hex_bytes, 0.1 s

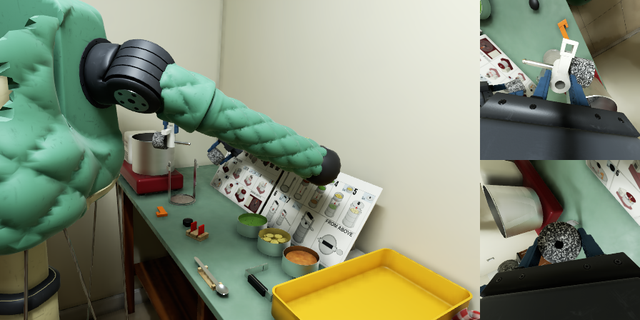R -78 400 1463, -67 70 25, 72 69 0, 67. L -257 272 1348, 0 100 0, -97 0 26, 34. Base. Camera 1442, 2 27 96, 100 -7 0

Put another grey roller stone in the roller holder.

7037BE76C89F804A097B6800800800800800800C8D800800800
